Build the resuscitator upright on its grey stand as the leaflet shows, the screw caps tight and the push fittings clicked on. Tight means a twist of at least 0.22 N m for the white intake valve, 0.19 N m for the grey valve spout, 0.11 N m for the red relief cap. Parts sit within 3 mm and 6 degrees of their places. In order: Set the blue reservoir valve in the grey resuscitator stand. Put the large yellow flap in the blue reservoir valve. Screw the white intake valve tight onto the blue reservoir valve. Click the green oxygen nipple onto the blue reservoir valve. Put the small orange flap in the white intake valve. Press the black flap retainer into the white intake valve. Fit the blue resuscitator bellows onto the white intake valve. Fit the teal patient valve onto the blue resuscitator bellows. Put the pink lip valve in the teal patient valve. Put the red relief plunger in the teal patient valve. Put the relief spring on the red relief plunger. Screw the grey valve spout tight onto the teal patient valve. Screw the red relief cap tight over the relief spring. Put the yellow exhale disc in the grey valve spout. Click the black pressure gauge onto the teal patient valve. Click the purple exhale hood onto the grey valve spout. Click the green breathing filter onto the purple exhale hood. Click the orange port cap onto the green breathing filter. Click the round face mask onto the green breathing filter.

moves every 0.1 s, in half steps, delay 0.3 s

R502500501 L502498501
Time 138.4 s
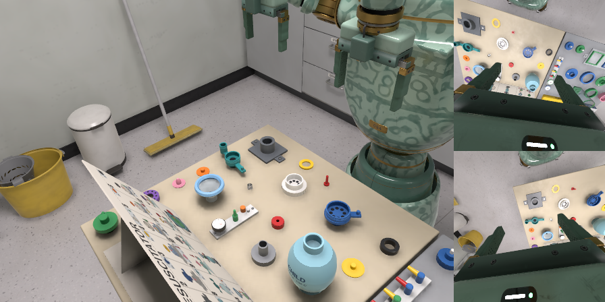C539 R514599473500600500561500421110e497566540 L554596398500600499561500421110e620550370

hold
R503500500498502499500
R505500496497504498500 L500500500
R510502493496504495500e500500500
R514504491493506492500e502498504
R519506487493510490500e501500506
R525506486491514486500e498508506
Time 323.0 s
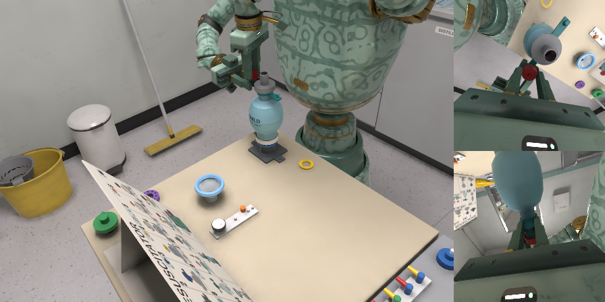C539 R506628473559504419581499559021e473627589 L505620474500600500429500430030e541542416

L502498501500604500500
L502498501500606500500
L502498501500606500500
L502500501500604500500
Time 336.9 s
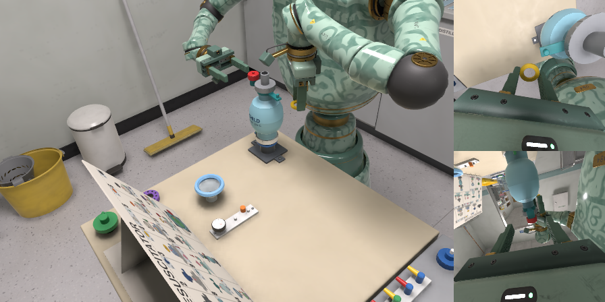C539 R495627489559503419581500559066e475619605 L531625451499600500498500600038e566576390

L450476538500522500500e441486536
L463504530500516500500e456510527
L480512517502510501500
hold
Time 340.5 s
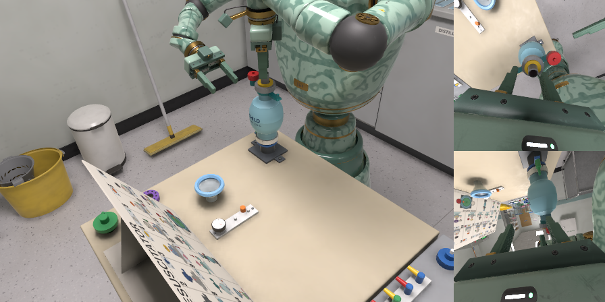C539 R481634478548551429583499556066e458609589 L510609458500600499506501600049e550567399

R408560446576512545500 L458578412502432501500e527560480
R417558452571510542500 L459586413499432502500e519564487
R432552461560508534500 L459586413499430502500
R453542473542504523500 L458586415499432502500
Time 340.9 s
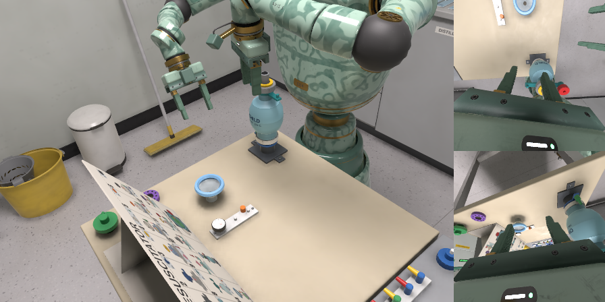C539 R458649464515595473588499547066e449598555 L500620437501600501451500587049e557572394

R475528487522502514500 L458586418499432502500
R494514495508502506500 L457586417499432502500
L456584414499432502500
L456582411499430502500
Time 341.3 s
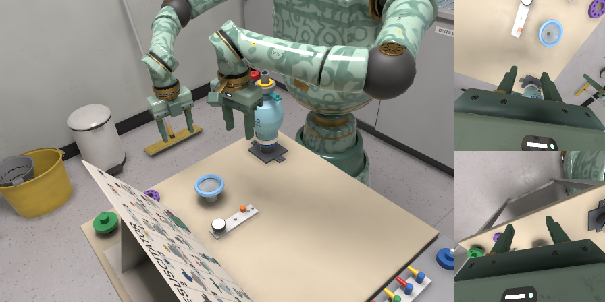C539 R449656459501600499590500544066e453593531 L492636421501600501418500557049e559583394

L456580414499430502500
L459578421498434503500
L465568435496446502500
L477554454497462500500
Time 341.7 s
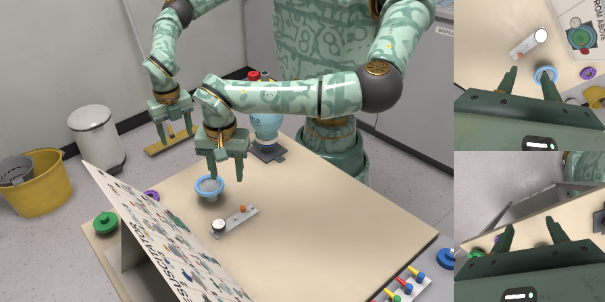C539 R449656459500600500590500544066e454593530 L482656400501600501400501503049e554592398

R502498501 L486536475499478502500
L494518491
hold
hold
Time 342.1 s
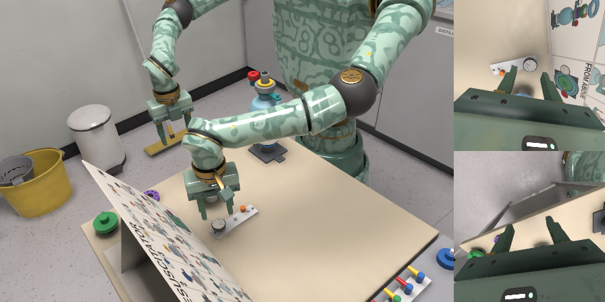C539 R449656459500600500590500544066e454594530 L478666391501600501402501478049e547597404

hold
hold
L505510504
L507522508
